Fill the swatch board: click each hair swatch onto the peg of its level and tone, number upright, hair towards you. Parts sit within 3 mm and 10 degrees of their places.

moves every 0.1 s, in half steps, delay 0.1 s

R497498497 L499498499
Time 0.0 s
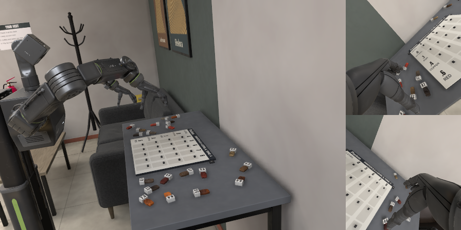C518 R470579529500600500599500517081t513490603i518589604m503590605r489590602l476588586e414533456 L422602632500600500401500483081t513510603i518411604m503410605r489410602l476412586e337565671

hold
Li501500500r500509501l500502501
R499500499 Lm501500500r500536496l502520506
Li502500500m502500500r502554473l505545497
Lr502545457l506552474
Lr502522461l504534460
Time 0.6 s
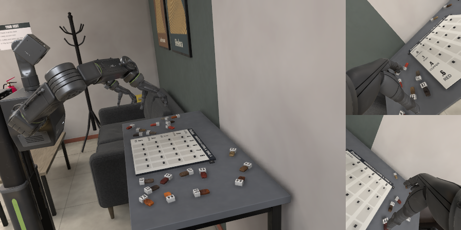C518 R470579529500600500599500517081t513490603i518589604m503590605r489590602l476588586e414533456 L422602632500600500401500483081t513510603i519411604m504410605r489445598l478433591e337565671

Lr501504479l502512467
Ll500501487
Ll501500498
Lr500499497l500499498
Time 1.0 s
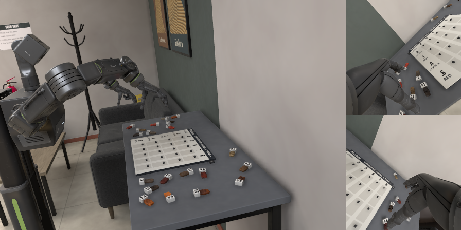C518 R470579529500600500599500517081t513490603i518589604m503590605r489590602l476588586e414533456 L422602632500600500401500483081t513511603i520411604m505410605r492467559l482468552e337565671

Ri501500500r500491501l500498501
Rm501500500r500464495l502480506 Lr500500498
Ri502500500m502500500r502446473l505455497 Lr500500499l500500499
Rr502455456l506448474
Rl504466460
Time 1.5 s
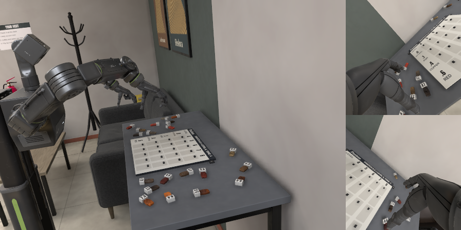C518 R470579529500600500599500517081t513490603i519589604m504590605r489555597l478567591e414533456 L422602632500600500401500483081t513511603i520411604m505410605r492466556l482467550e337565671

Rr501496480l502488467
Rl500499487
Ri500499500r500501495l500501495 Li500501500
R499506490t500506501i500491501m500494500 L497504503500504500500t500494501i500509501m500506500
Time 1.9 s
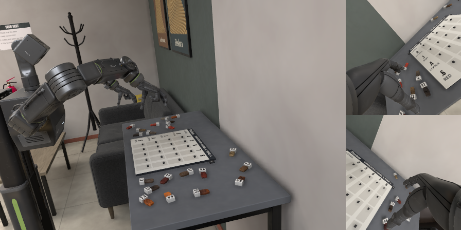C518 R470579529500600500599500517081t513489603i520589604m505590605r492533559l482532552e414533456 L422602632500600500401500483081t513511603i520411604m505410605r492466556l482467550e337565671

R501518477t500511501i500486501m500488500 L495510513500508500500t500489501i500514501m500512500
R503534459500498500500t500511501i500486501m500488500 L493520525500516500500t500489501i500514501m500512500
R506552441500494500500t500512500i500495500m500488500 L493530539501522499500t500488500i500505500m500512500
R509570421500492500500t500505500i500496500m500495500 L491542552501530499500t500495500i500504500m500505500
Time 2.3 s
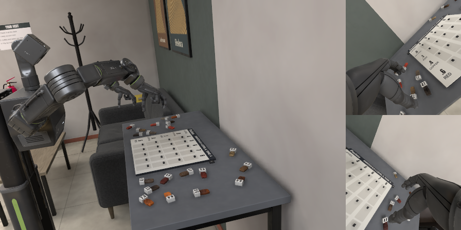C518 R471582526500600500599500517066t513499604i520576606m505580605r492534555l482533550e413534454 L422604634500600500401500487066t513501605i520424605m505421605r492466556l482467550e334567671

R513588402500492500500t500506500m500495500e475558428 L490552563500538500500t500494500m500505500
R514600390500490500500t500505500i500497500e468564423 L489560575500544500500t500495500i500503500
R515606386500490500500t500513500i500494500m500494500r500500498l500500498e464566428 L488564579500546500500t500487500i500506500m500506500r500500498l500500498
R515606383500490500500t500504500i500498500m500498500r501500500l501500500e459566432 L489564580501546499500t500496500i500502500m500502500r500500499l501500500
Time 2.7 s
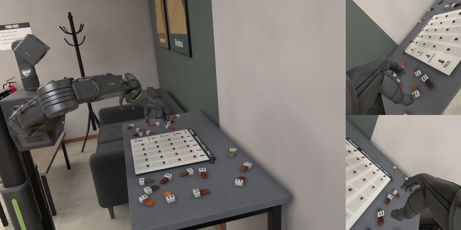C518 R473595512500600500598500522053t513506605i520572605m505573605r492534555l482533550e410544442 L421612644499600500400499508054t513494605i520428605m505427605r492466556l482467550e327573670

R515608383500490500500t500498500i500501500m500501500r500500501e459568440 L489564580501546499500t500502500i500499500m500499500r500500501l500500501
R515606383500490500500m500502500r500500501l500500501e456574443 L488564582501546499500m500498500r500500501l500500501
R515608383500490500500 L488566582501546499500e518488505
R515604386499492499500t500498500 L489566580501546499500t500502500
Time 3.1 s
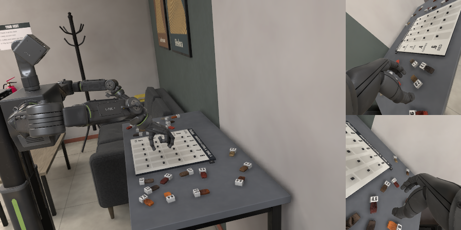C518 R476614492500600500596500528049t513509605i520571606m505571605r492534556l482533550e403555431 L419624657499600499406499534050t513491605i520429606m505429605r492466556l482467550e324575670

R515598392499492499500e473552473 L489568575501544499500
R511584406499492499500e475544479 L491564565501538499500
R508570420 L493560555501532499500
R506552438500496500500 L495550539501524499500
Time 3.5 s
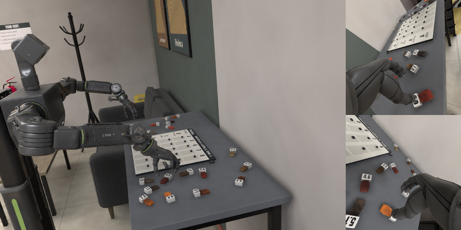C518 R479630474500600500594500533052t513507605i520572606m505572605r492534555l482533550e398565426 L417635670499600499417500556052t513493605i520428606m505429605r492466555l482467550e330572671

R503536459 L496540528501516499500
R503520476501498499500 L497526514501510499500
hold
R499502496
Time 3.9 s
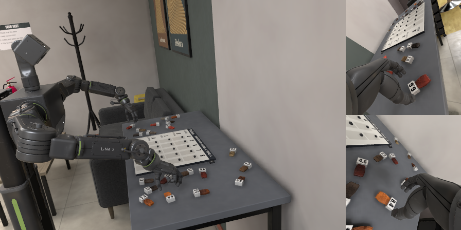C518 R480638466500600500594500535052t513507605i520572606m505572605r492534555l482533550e396568425 L417643676500600500424500565052t513493605i520428606m505429605r492466555l482467550e337571671

L497500500
hold
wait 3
R496498498
L496496498
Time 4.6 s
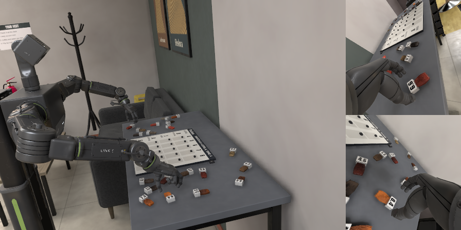C518 R480638466500600500594500535052t513507605i520572606m505572605r492534555l482533550e396568425 L417644676500600500425500566052t513493605i520428606m505429605r492466555l482467550e337571671

hold
hold
hold
L499500499m500501500
R499502501 L499508499t500495500i500504500m500505500
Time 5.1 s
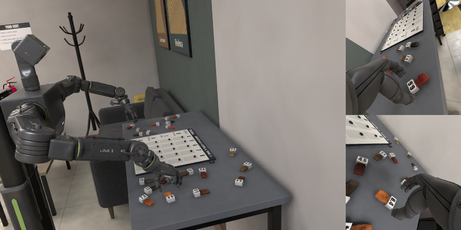C518 R480638465500600500594500535052t513507605i520572606m505572605r492534555l482533550e396568425 L417643676500600500425500566052t513493605i520428606m505429605r492466555l482467550e337571671

R499506501 L499518499
R499512501 L497524497i500504500m500505500
R500518500 L497528497t500496500i500505500m500505500
R500520500 L499524499t500496500i500505500m500505500
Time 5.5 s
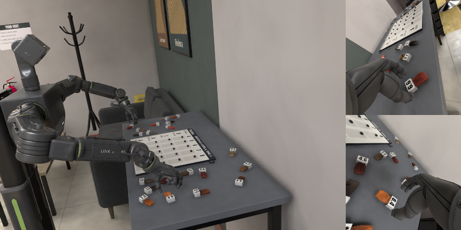C518 R480640466500600500594500535052t513507605i520572606m505572605r492534555l482533550e396568425 L417646676500600500425500566043t513488605i520432606m505434605r492466555l482467550e338571671

R499518501 L499518499t500496500i500505500m500505500
R499512501 L499510499t500496500i500505500m500505500
R499508501 Lt500496500i500506500m500505500
Lt500495500i500506500m500505500
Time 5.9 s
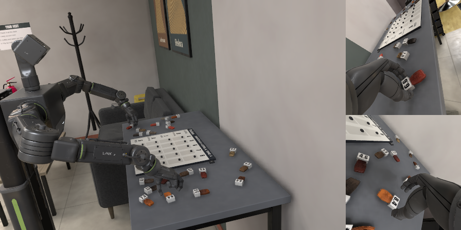C518 R480643466500600500594500535052t513507605i520572606m505572605r492534555l482533550e397569426 L417649676500600500425500566032t513484605i520439606m505440605r492466555l482467550e340571671

Lt500495500i500506500m500505500
Lt500495500i500506500m500505500
Lt500496499i500502499m500502499
Lt501487497i499505498m500505498r500500498l500500499
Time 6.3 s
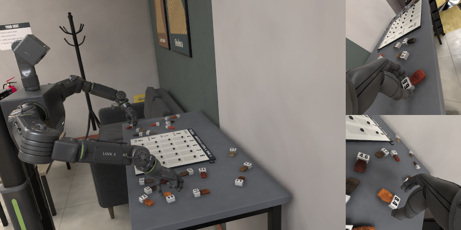C518 R480643466500600500594500535052t513507605i520572606m505572605r492534555l482533550e398569426 L417650676500600500425500566025t513482605i520444606m505444606r492466555l482467550e340571671

L499498499t502478493i499509497m500508496l501500498
L499488499t502477493i499511497m500510496r500500497
L499476499t502477493i499512497m499512496l501500498
L499458499m499512495r500500498l501500498
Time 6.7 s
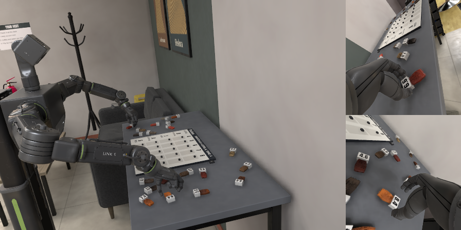C518 R480643466500600500594500535052t513507605i520572606m505572605r492534555l482533550e398569426 L417649676500600500425500566023t513479604i520444605m506444605r492466553l482467548e339571671

L499448496r500500498
L502452482500502500500r500500498l500500498
L507464461500506500500
L516476434500512500500r500500498l500500498
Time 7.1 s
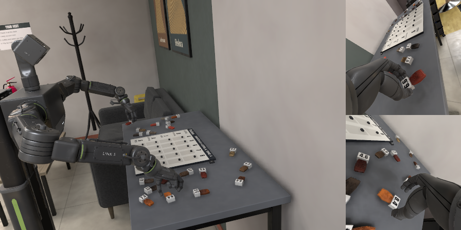C518 R480643466500600500594500535052t513507605i520572606m505572605r492534555l482533550e398569426 L417641674500600500425500567023t513480605i520445605m505445605r492466551l483467546e336571671

L524482411500516500500
L532488381500520500500
Re503500500 L536490359500522500500t502477492r500499498l500499499e543498499
L540494345500524500500
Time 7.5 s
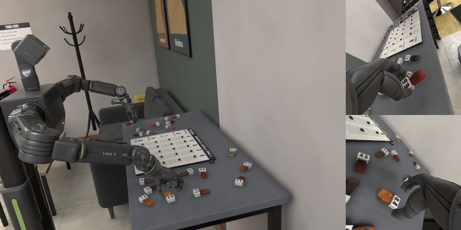C518 R480643466500600500594500535052t513507605i520572606m505572605r492534555l482533550e398569426 L422639659500600501432499573023t513480605i520445605m505445605r492467549l482467544e338570671

L542496338499526499500
L542498335497526500500
L542498335497526500500
L540500336497526500500i498512496r499499499l500499499
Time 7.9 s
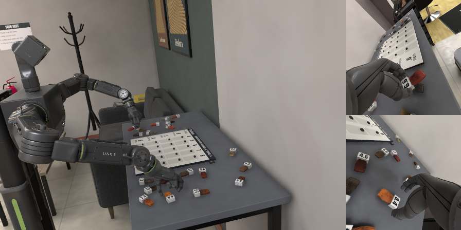C518 R480643466500600500594500535052t513507605i520572606m505572605r492534555l482533550e398569426 L429638632499600501443499582023t513480604i520444606m505445605r492466548l482466544e349569670

L540500336499528499500
L540500336499528499500e630488449
Re504498502 L542498335499526499500e632486437
L542500335499526499500e629488425
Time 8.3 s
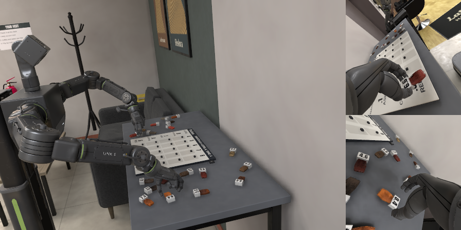C518 R480643466500600500594500535052t513507605i520572606m505572605r492534555l482533550e398569426 L436638605499600501457499590023t513480604i520445605m505445605r491465547l482465543e368567665

L542504338499526499500e627496411
L540506345499524499500
L536508356499522499500
L531514377497520500500
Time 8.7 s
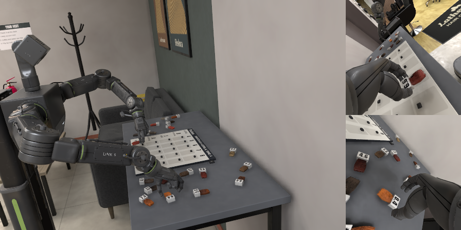C518 R480643466500600501594500535052t513507605i520572606m505572605r492534555l482533550e397569426 L443639578500600501471499596023t513480604i520445605m505445605r491465547l482465543e389565651

L526516401499516499500
L517518430499512499500e544522444
L511516455e530516459
L505510476499504499500e518510478
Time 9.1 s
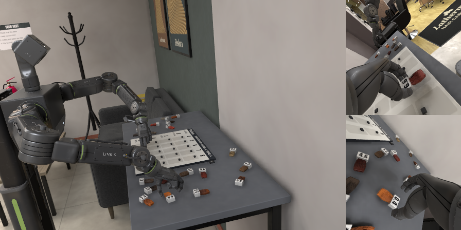C518 R480643466500600501594500535052t513507605i520572606m505572605r492534555l482533550e397569426 L448642562499600501480499598023t513480604i520445605m505445605r491465547l482465543e401569638

Le508506488
hold
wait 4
L496498504
hold
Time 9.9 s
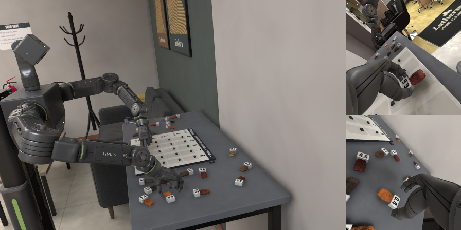C518 R480643466500600501594500535052t513507605i520572606m505572605r492534555l482533550e398569426 L448643560500600500481500598023t513480604i520445605m505445605r491465547l482465543e403569636

hold
hold
L499500501
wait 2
R497506503499500501500t500505500i500496500m500495500 L497500503500502500500t503471489i498515495m499513494r500499500
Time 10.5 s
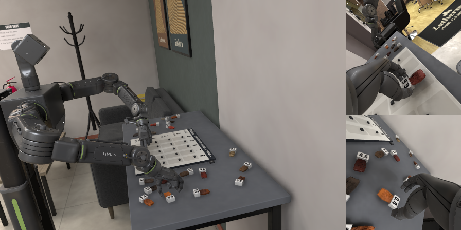C518 R480643466500600501594500535052t513507605i520572606m505572605r492534555l482533550e398569426 L448643560500600500481500598023t513480604i520445605m505445605r491465547l482465543e402569636

R497516503 L497502503t503469488m499514494
R497524503i500496500m500495500 L497506503500504500500i498516494
R498526504t500504500i500495500m500495500 L499508501
R498524504t500504500i500495500m500495500 L499510501
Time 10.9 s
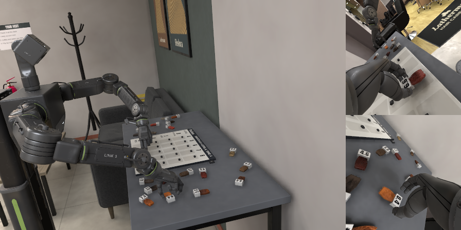C518 R480646466499600500594501535043t513512605i520568606m505567605r492534555l482533550e398569427 L448644561500600500482500598022t513480604i520445605m505445605r491464547l482465543e402570636

R497518503t500504500i500495500m500495500 L499510501
R497510500499500499500t500504500i500494500m500495500 L497514503
Rt500504500i500494500m500495500 L497516503
Rt500504500i500494500m500495500 L497522503
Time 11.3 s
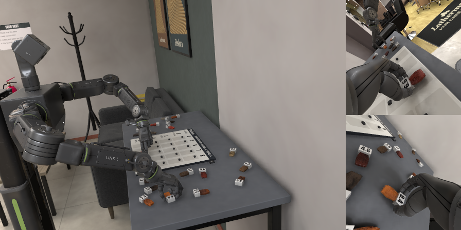C518 R480649466500600500594500535032t513516605i520561606m505560605r492534555l482533550e400570427 L448646561500600500483500599022t513480604i520445605m505445605r491464547l482465543e403572636

Rt500505500i500494500m500495500 L499526501
Rt500505500i500494500m500495500 L499532501
R500500503t500501500i500498500m500499500 L499536501
Rt501513497i499494498m500495498r500500499l501500499 L497534503
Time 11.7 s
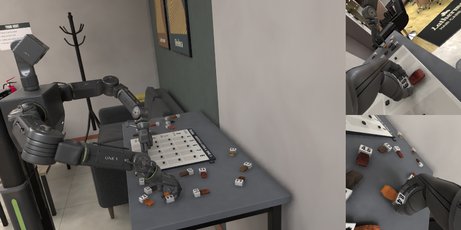C518 R480649466500600500594500535025t513518605i520556606m505556606r492534555l482533550e400570427 L448648560500600500483500598022t513480604i520446605m505446604r491464547l482465543e403574635

R503500503t502525492i498489496m500490495r500500497l500500498
R503490503t503532487i498485494m499486493l501500498e492506497 L498524504
R503476503l501500498 L498514504
R501460501t503531487i498483494m499484493r500500498l501500498 L498506504
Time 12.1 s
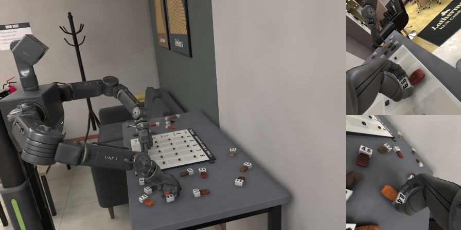C518 R480648466500600500594500535022t513521604i519556605m505555605r492534553l482533548e400571428 L448648560500600500483500598022t513481604i520446604m505446604r491464547l482465543e403574635

R501448501t503531488r500500498 L498498504e500494500
R500446503r500500498l500500498 L498494504e501492499
R497454503 L497492503
R496468501r500500498l500500498 L497494503
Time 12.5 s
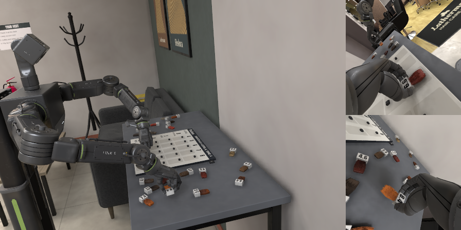C518 R480641466500600500594500535022t513521604i519555605m505555605r492533551l483533546e398569426 L448647560500600500483500599022t513480604i520446605m505446604r491464547l482465543e403573635

hold
Lm500515494
Rr500501498l500501499
hold
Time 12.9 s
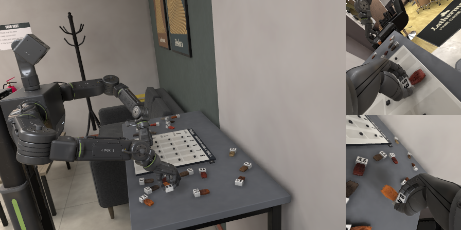C518 R480638466500600500594500535022t513521604i519555605m505555605r492534549l482533544e396568425 L448647560500600500483500599022t513480604i520445605m505445605r491464547l482465543e403572635

hold
R497498514500494500500t502529489i499484495m500486495r499501499l500501499 L497498503t501484496i499508498m499508497
R496498525500486500500t502528490i499485495m500487495 L497500503t499500500i500501500m499500500
R494498541500476500500t502526491 Lt500501500i500499500m500499500
R490498555500468500500i498486495r500501499 Lt500501500i500498500m500498500
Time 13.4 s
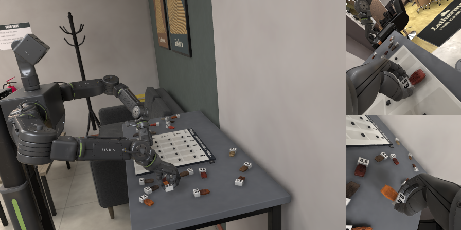C518 R480638467500600500593500538022t512521604i521555605m505556606r491535547l482535543e397568425 L448647560500600500483500598024t513481605i520445605m505445605r491464547l482465543e403572635

R490500572500458500500t503525492i498487496m499487495 L497490503t500501500i500498500m500498500
R488500584500450500500 L497476506t500502500i500498500m500498500
R487500593500444500500t503524492m499488495r500501500 L495466518t500507500i500492500m500491500r500500502l500501503
R486498597501442499500 L491462538500502500500t500511500i500487500m500487500r500501503
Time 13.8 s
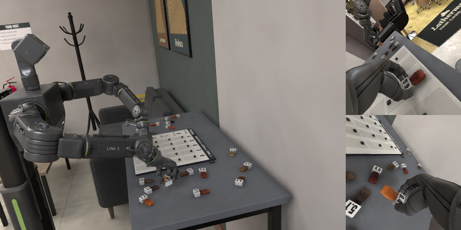C518 R479638478500600499582501557022t512520605i521555605m505555606r492536547l482535543e401569428 L448645561500600500483500599028t513483605i520442605m505442606r491464547l482465543e402572636

R486498597503442500500 L486466564500506500500r500503504l500502505
R486498597503442500500 L480472591500508500500r500501505e453496562
R486498597500442500500e550512549 L476480619500510500500l500500502e439504572
R486500597500442500500e553512555 L472486642500512500500r500500503l501500501e424504574
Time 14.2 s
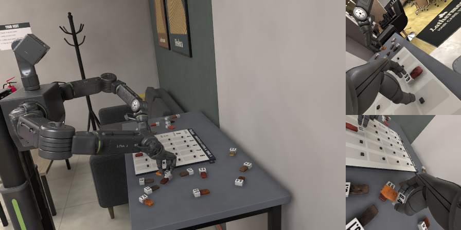C518 R477638494500600500558500581022t512520605i521555606m505555605r492536547l482535543e408571434 L447640570500600500485500599051t513493605i520429605m505429606r492466551l482467547e397570643

R486498597500442500500 L469492656499514501500r500500502l501500501e422510571
R486498597500442500500 L468496661499514501500l501501502e422512563
R486500597500442500500 L467500663501514501500t500499500r500500501l500500501e421512556
R487502596501444499500 L468502661501514501500l500500501e431514544
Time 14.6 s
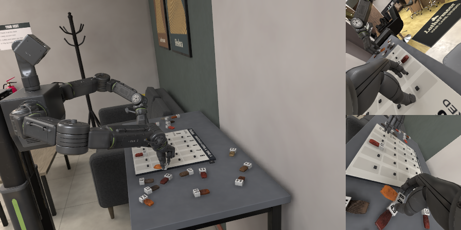C518 R475638510500600499528501596022t512520605i521555606m505555605r492536547l482535543e416573443 L443638594500600500492501600052t513494605i520429605m505429606r492466555l482467549e384571656

R487506590503446500500 L469506653501514501500e442508534
R488510582503450500500 L471512643501512501500
R488516570500458500500 L475518621500510500500
R490516558500466500500 L478520598501508501500
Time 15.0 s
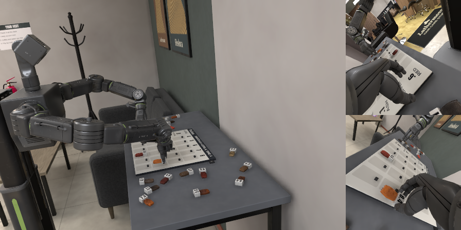C518 R474639526500600500496500600022t512520605i521555606m505555605r492536547l482535543e424576455 L438639620500600500500500600052t513493605i520429605m505429606r492466555l482467550e373572663

R493516539500476500500 L485520570501506501500
R495514524500484500500 L489518548
R497510511
R497506506501496499500 L495504510501502499500
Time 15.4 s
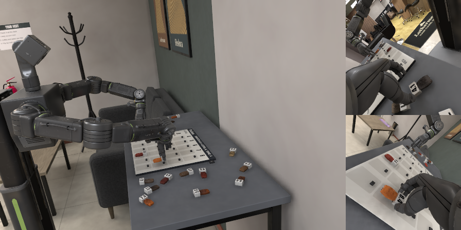C518 R473642534500600500480500598022t512520605i521555606m505555605r492536547l482535543e427580463 L435642634500600499504501600052t513493605i520429605m505429606r492466555l482467550e370575664

hold
hold
R497498497500500500500t504524492i497487496
hold
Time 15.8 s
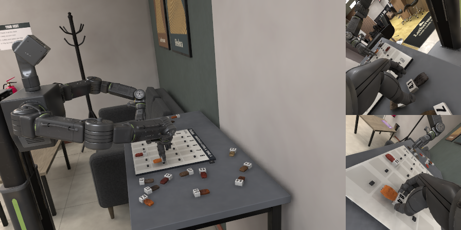C518 R473643535500600500478500598022t512520605i521555606m505555605r492536547l482535543e427580464 L435643636500600500504500600052t513493605i520429605m505429606r492466555l482467550e369575664

hold
R499498499
hold
L500498494
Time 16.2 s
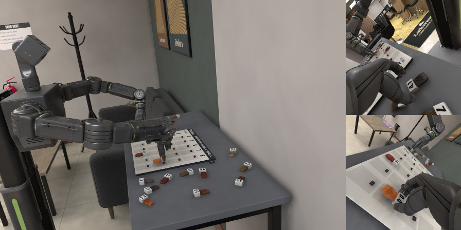C518 R473643535500600500478500598022t514520605i519555606m504555605r492536547l482535543e427580464 L435643636500600500504500600052t513493605i520429605m505429606r492466555l482467550e369575664

hold
Rt501524492m500490496
L497498497
hold
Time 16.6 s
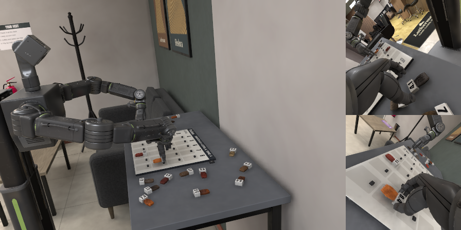C518 R473643535500600500478500598022t514520605i519555606m504555605r492536547l482535543e427580464 L435643635500600500504500600052t513493605i520429605m505429606r492466555l482467550e369575664

hold
hold
R497500497500496500500t501530488i499484494m500487494 L497508497t500496500i500505500m500505500
R496502496500494500500t501532488i499483494m500486494 L497518497
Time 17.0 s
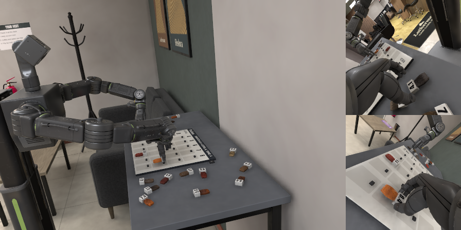C518 R473643535500600500478500598022t514520605i519555606m505555605r492536547l482535543e427580464 L435643635500600500504500600051t513493605i520429605m505429606r492466555l482467550e369575664

R496504496500494500500t501532487 L497526497t500496500i500505500m500505500
R497504497500494500500t503532487 L499528499t500496500i500505500m500506500
R497506497 L499524499t500496500i500505500m500506500
R496510498 L499518499t500496500i500505500m500506500e513502494
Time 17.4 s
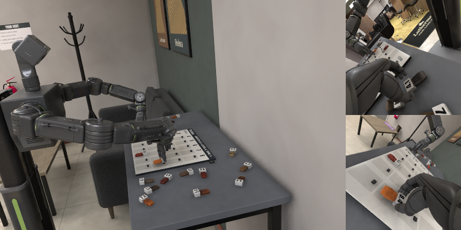C518 R472644534500600500474500597022t511520604i521554605m505555606r492536547l482535543e427581465 L435648635500600500505500600040t513488605i520435606m505436606r492466555l482467550e370577664

R496514498 L499510499t500496500i500506500m500506500
R497518500 Lt499495500i500506500m500506500
R499522499 Lt499495500i500506500m500506500
R499528499 Lt500495500i500506500m500506500
